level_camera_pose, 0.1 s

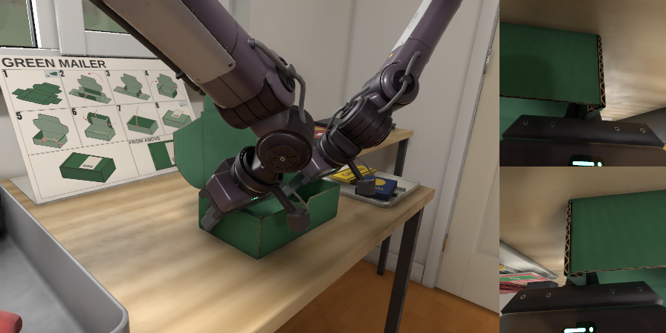R 95 250 658, -47 75 46, -69 1 -72, 9. L -49 251 506, -47 77 44, -68 1 -73, 12. Base. Camera 276, 1 30 95, 100 -4 0
R524563414453575546431501428009 L488563377453577544432501427012 B500500500

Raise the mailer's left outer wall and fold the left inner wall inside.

R520563410452574546431500428000 L484563373451574545432500427002
